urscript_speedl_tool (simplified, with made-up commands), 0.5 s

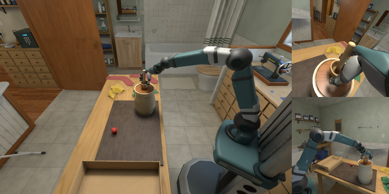R -19 516 815, -35 92 -15, -48 -4 88, 73, tips 15 3 124, 21 90 125, 4 91 125. Camera 799, -1 62 78, 100 1 0

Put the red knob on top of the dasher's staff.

speedl(in_tool([0.087, 0.001, -0.102, 0.03, -0.01, -0.07]), a=5)
rq_move(62)
set_thumb([0.000, 0.000, 0.000])
set_index([0.000, 0.000, 0.000])
set_middle([0.000, 0.000, 0.000])
